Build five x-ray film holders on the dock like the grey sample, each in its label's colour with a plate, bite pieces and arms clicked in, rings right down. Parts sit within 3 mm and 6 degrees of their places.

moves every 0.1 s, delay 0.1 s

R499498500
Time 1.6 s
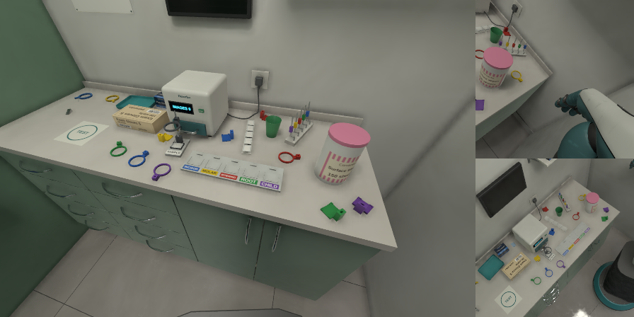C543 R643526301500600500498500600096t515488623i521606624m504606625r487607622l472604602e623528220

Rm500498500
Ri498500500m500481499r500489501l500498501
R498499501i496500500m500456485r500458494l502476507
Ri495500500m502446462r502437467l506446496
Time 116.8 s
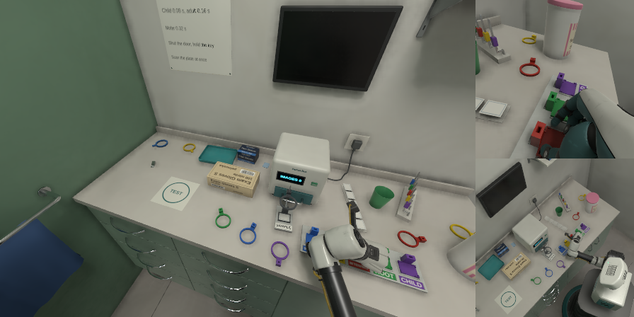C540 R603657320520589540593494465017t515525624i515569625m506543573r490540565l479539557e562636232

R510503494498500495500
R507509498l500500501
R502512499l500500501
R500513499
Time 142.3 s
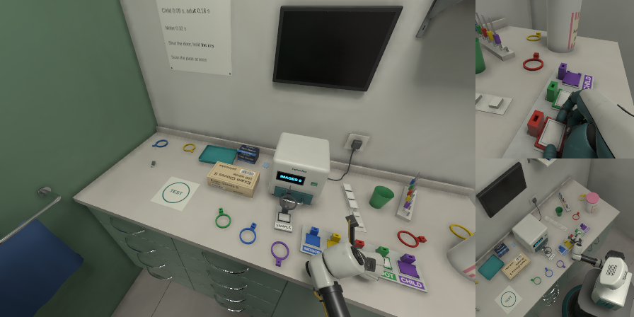C540 R601663321517583552595500469022t517521607i517572608m506544566r490542559l478541553e561636225

hold
Rt500501499i500498499
Rt501500500i499500500
Rt500498500i499502500
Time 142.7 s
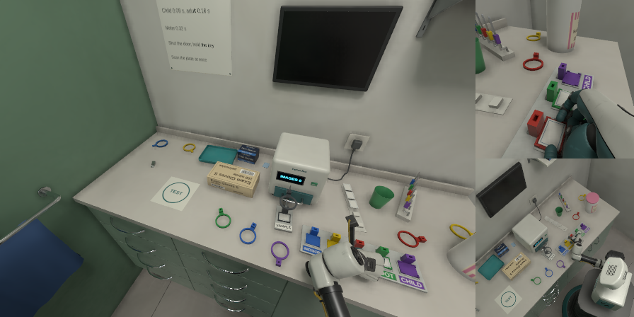C540 R601663321517584552595500469022t516521607i517572608m506544566r490542559l478541553e561636225

Rt500497500i500503500
Rt500498500m500500502r500500501l500500501
Rm500499505r500498503l500499503
R499494501m500499505r501498504l501499504
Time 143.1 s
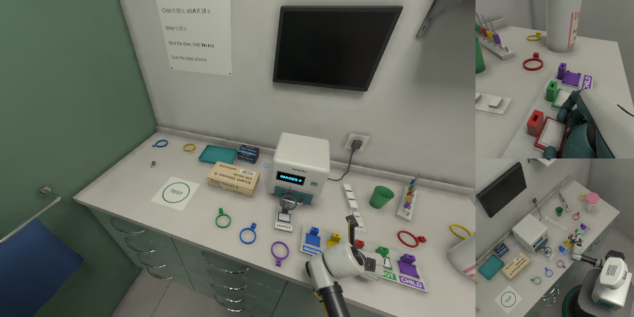C540 R601663320517583552595500469026t516518607i517575608m506544567r490541560l478541554e561636225

R500487501500499500500m500500505l501499504
R502480505497494499500m500500503r500500502
R504475512493487497500r500500502l500500502
R507475520489480495500m500500501
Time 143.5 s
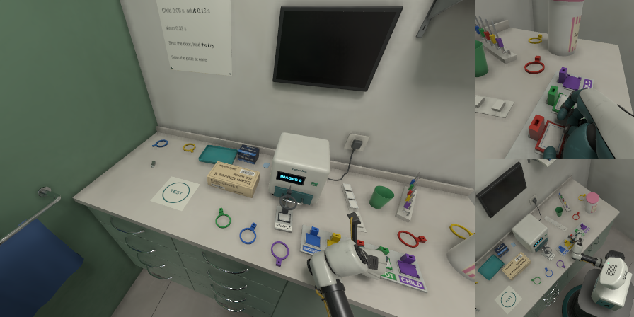C540 R602659321516584552596499472026t517518607i517575608m506544573r490540563l479539558e563636225

R508479527486477494500r500500502
R509484531483476493500
R509487534482476492500r500501501
R510490536482476491500
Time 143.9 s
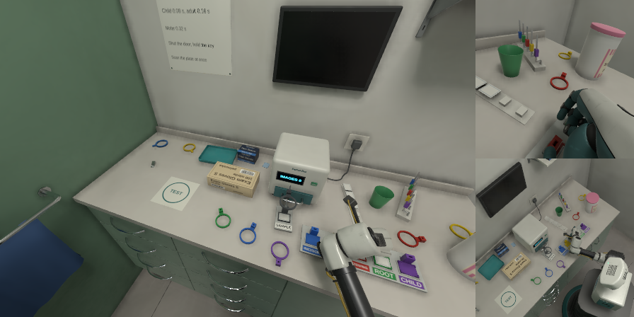C539 R605651331509592538599489503026t517518607i517575608m506544574r490540566l478539559e572633234

R510494536483476490500
R510496535483476490500
R510499534483476490500
R510501532484476490500
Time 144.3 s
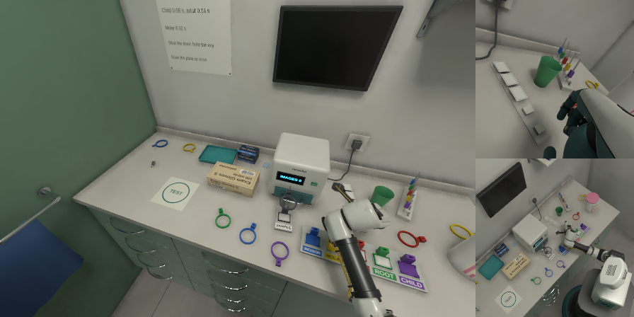C540 R610649344512598517590482541026t517518607i517575608m506544574r490540566l478539559e574631249

R510503529485475490500
R511503526486475490500
R511504524487474490500
R511504524487474490500
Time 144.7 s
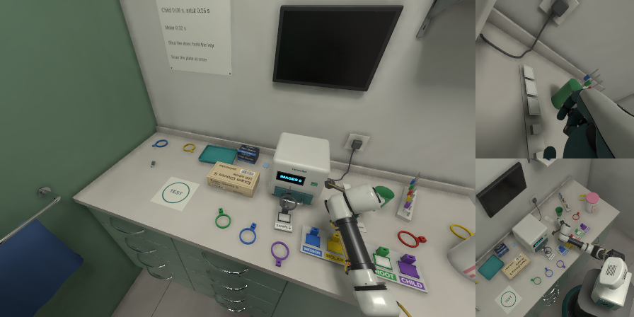C540 R615650356522597500567485572026t517518607i517575608m506544574r490540566l478539559e575627261

R511503524487474490500
R510502523489476491500
R508502520491480493500
R505504516493485495500
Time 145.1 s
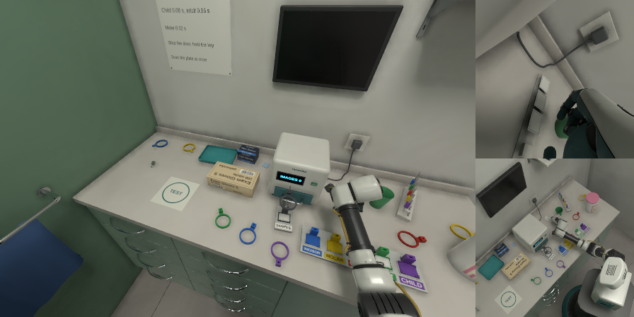C540 R620652366536593493535493593026t517518607i517575608m506544574r490540566l478539559e575622271

R502507510495490496500
R500507505498494498500
hold
R499499499
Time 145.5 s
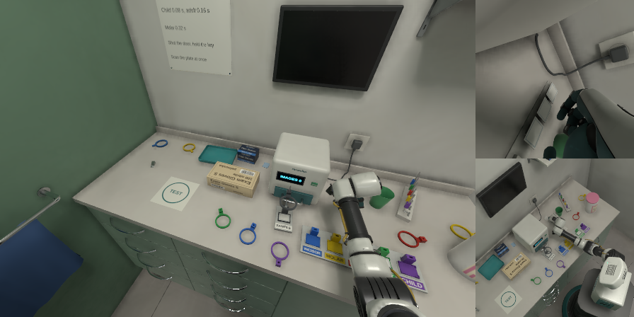C540 R623655372543590492518500598026t517518607i517575608m506544574r490540566l478539559e575619276

hold
hold
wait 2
R499498498
hold
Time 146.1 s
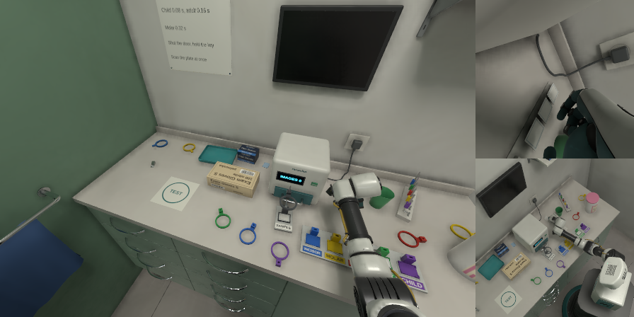C540 R622656372543590492518499598026t517518607i517575608m506544574r490540566l478539559e575620276

hold
hold
R499505498
R499512497500500499500
R498516497
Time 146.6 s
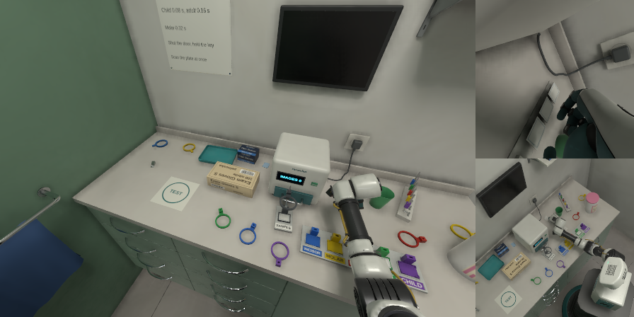C540 R623658371543590492518500598026t517518607i517575608m506544574r490540566l478539559e574620275

R498512499
R499508499
R499505499
R499504499
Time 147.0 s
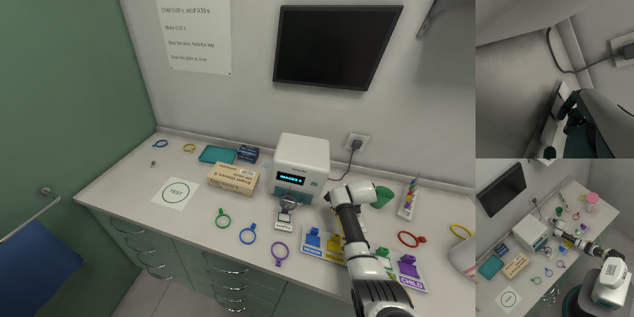C540 R622663371543590492519499598026t517518607i517575608m506544574r490540566l478539559e573621275

R499502499
hold
hold
hold
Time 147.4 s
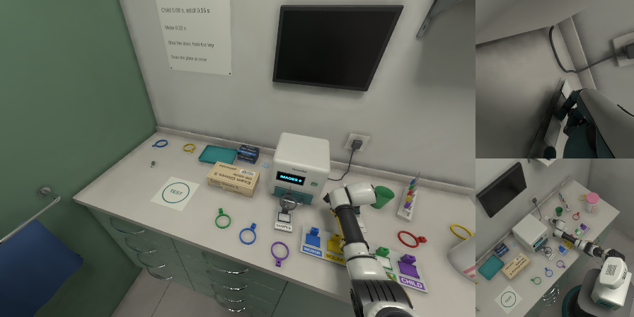C540 R622664371543590492518499598026t517518607i517575608m506544574r490540566l478539559e573621275

R499498499
hold
hold
R499498499
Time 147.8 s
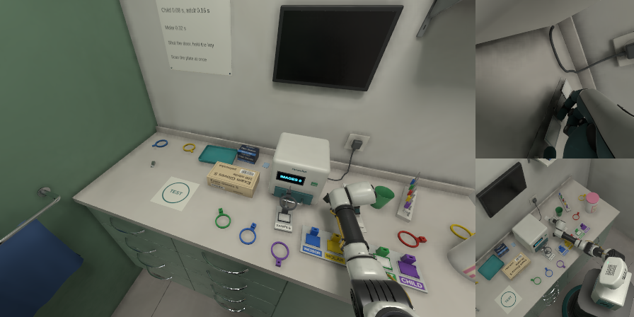C540 R622664371543590492518499598026t517518607i517575608m506544574r490540566l478539559e573621275

Rt500505500i500495500
hold
Ri500495500
Rt500498499i500499499
Rt500500499i501497498m500500499r500500499l500500499
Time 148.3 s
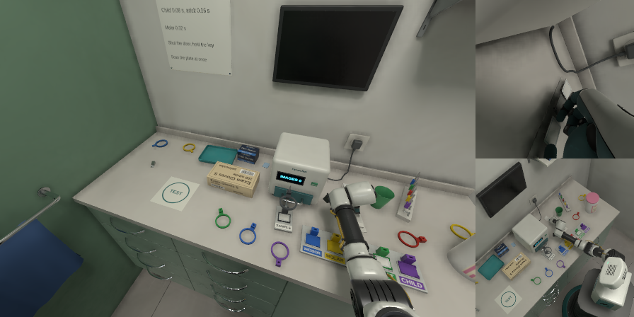C540 R622664371543590492518499598021t516521607i517571609m506544574r490540566l478539559e573621275

Rt500501499i501497498m500500497r500500497l501500497
R499496499t500503499
R499493499t500503499i500496499m500500497r500500497l501500497
R499490499m500500497r500500497
